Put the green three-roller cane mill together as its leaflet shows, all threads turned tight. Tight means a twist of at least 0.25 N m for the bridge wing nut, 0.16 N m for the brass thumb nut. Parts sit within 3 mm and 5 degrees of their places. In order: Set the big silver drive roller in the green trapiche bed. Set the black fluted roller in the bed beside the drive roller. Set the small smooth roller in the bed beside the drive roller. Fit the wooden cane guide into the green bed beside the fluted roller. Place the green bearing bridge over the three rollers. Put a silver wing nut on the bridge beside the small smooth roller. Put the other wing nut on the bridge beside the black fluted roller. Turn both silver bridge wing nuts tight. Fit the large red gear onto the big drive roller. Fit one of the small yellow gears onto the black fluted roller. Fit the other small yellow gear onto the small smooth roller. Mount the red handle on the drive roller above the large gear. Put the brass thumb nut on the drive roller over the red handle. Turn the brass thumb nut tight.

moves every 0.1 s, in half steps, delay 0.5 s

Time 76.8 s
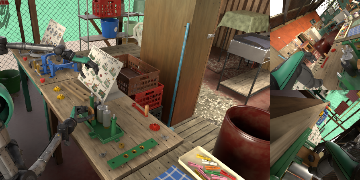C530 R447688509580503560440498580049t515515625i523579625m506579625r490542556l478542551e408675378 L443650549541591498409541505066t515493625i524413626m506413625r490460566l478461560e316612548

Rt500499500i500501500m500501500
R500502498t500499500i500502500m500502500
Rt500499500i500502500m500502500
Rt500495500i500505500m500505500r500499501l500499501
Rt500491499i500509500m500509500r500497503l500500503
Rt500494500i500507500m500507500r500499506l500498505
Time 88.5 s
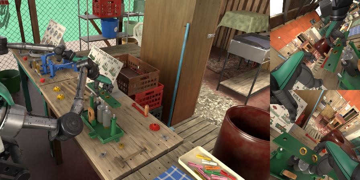C530 R464658513500600500580500560041t515521624i524577625m506577625r490543556l478542551e442642419 L443650549541591498409541505066t515493625i524413626m506413625r490460566l478461560e316612548

R496508500
R496510498
R498510496
R500510496
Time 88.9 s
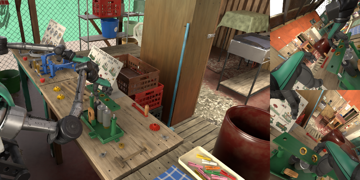C530 R463662512500600501580500560041t515521624i524577625m506577625r490543556l478542551e442645417 L443650549541591498409541505066t515493625i524413626m506413625r490460566l478461560e316612548

R500508498
R498506500
R498502500
R498500498
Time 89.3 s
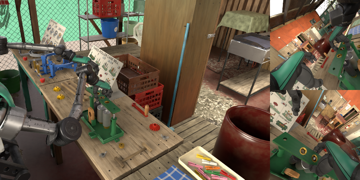C530 R463666512500600501580500560041t515521624i524577625m506577625r490543556l478542551e441646416 L443650549541591498409541505066t515493625i524413626m506413625r490460566l478461560e316612548

R498498498500498500500
hold
R498492498
R498492498
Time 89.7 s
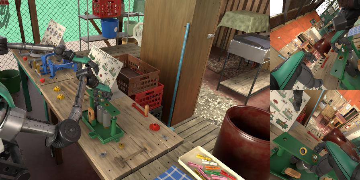C530 R463669512500600501580500560041t515521624i524577625m506577625r490543556l478542551e441647415 L443650549541591498409541505066t515493625i524413626m506413625r490460566l478461560e316612548

R498494498500502498500
R498494498500504498500
hold
R498492500i496475493m500476492
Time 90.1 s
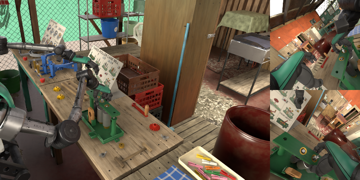C530 R463671512500600501580500561041t515521624i524577625m506577625r490543556l478542551e440648415 L443650549541591498409541505066t515493625i524413626m506413625r490460566l478461560e316612548

R498494500
R498494498502498500500
R498494498
hold
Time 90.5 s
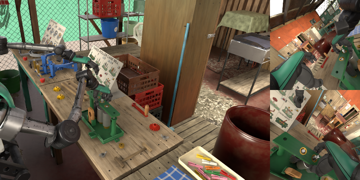C530 R463671512500600501581499559041t514521624i524577625m506577625r490543556l478542551e440648415 L443650549541591498409541505066t515493625i524413626m506413625r490460566l478461560e316612548

R498492498500500500500
R498490498
hold
hold
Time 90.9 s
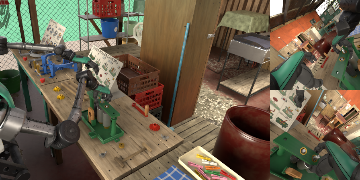C530 R463672512500600501580499560041t514521624i522577625m506577625r490543556l478542551e440648415 L443650549541591498409541505066t515493625i524413626m506413625r490460566l478461560e316612548

R498502498
R498514498
R498520498
R500514498
R498506498
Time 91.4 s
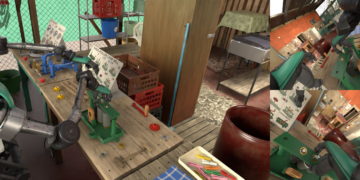C530 R463672512500600501580499560041t514521624i522577625m506577626r490543556l478542551e440648415 L443650549541591498409541505066t515493625i524413626m506413625r490460566l478461560e316612548

hold
hold
hold
R500504498t502524494i500487498m500488497
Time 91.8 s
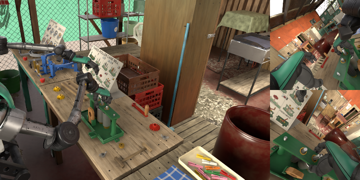C530 R463676512500600501580499560041t514521624i522577625m506577625r490543556l478542551e439650414 L443650549541591498409541505066t515493625i524413626m506413625r490460566l478461560e316612548

Rt500501500i500500501m500499500
Rt500499500i500501500m500501500
Rt500499500i499502500m500501500
Rt500499500i499502500m500502500
Rt500498500i499502500m500502500
Rt500489499i500509500m500508500r500499504l500499503
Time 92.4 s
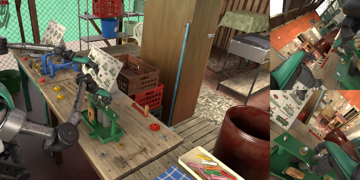C530 R463677512501600502580498560043t514519625i523577626m506578625r490543556l478542551e439650414 L443650549541591498409541505066t515493625i524413626m506413625r490460566l478461560e316612548

Rt501491500i501508500
Rt501494500i502505500m500504500r500498507l501498506
Rt501500500i502500500m500499500r500499504l501499504
R500488500i501497500m500496500l500500503
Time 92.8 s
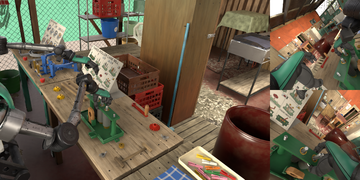C530 R463677512500600501580499560048t514518625i522580626m506580625r490543556l478542551e439650414 L443650549541591498409541505066t515493625i524413626m506413625r490460566l478461560e316613548

R498468500t500501500i500496500r500500502l500500502
R504448496t500506500m500495500r500500504l501499503
R515438489500498500500t500510500i500493500m500491500e522474501
R534436472502488498500t500505500i500489500m500495500
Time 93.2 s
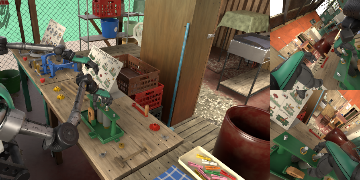C530 R463677512500600501580499560062t515509624i523587626m506586625r490541562l478540556e439650414 L443650549541591498409541505066t515493625i524413626m506413625r490460566l478461560e316612548

R555440453510470491500t500503500m500495500
R566454432513454487500t500503500m500496500
R565470418513444483500t500505499i500498499m500496499r500500499
R557484410511438479500t501518496i499492498m500490497r500500497l500500498
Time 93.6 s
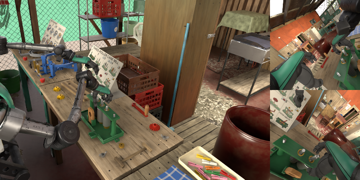C530 R465667511501600502579499561048t515516624i524581626m506578625r490541566l479539560e441647414 L443650549541591498409541505066t515493625i524413626m506413625r490460566l478461560e316613548

R544498405505434478500t499500500i500499500m500499500r500499500l500501500
R530510402499434480500t500497501i500502500r500500501l500500501
R516524401493434484500l500500501
R504538402487434491500
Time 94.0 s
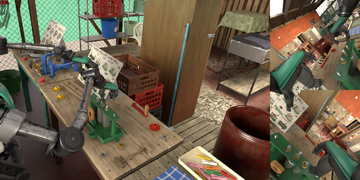C530 R476658499508599510559487580039t515520624i523573626m506574625r490541566l479539560e448646396 L443650549541591498409541505066t515493625i524413626m506413625r490460566l478461560e316613548

R492550406482434497500t500499500m500501500
R483562413480438503500
R473572423480442507500
R470580434481446511500
